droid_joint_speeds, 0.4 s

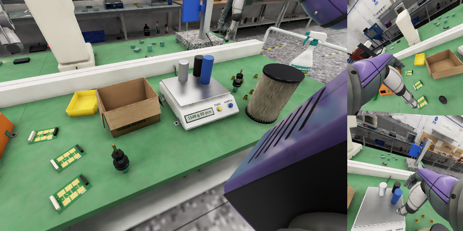R joints -41 82 111 108 73 -87 54, 446 -519 1023, 22 12 -97, 71 -69 8, 66, tips 14 7 124, 21 87 126, 4 87 125, -12 88 122. L joints 158 14 -77 95 86 -102 81, 482 -49 1102, 0 0 -100, -100 0 0, 96, tips 15 12 123, 21 -106 124, 4 -106 125, -13 -107 122. Torso joints 269. Camera 186 -57 1155, 52 -50 -69, -69 -72 0

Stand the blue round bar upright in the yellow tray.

[-0.06, 0.13, -0.17, -0.07, -0.34, 0.01, 0.75, 0.31, 0.000, 0.000, 0.000, 0.000, 0.000, 0.000, 0.000, 0.000, 0.000, 0.000, 0.000, 0.000, 0.00, 0.00, 0.00, 0.00, 0.00, 0.00, 0.00, 0.00, 0.000, 0.000, 0.000, 0.000, 0.000, 0.000, 0.000, 0.000, 0.000, 0.000, 0.000, 0.000, 0.000]
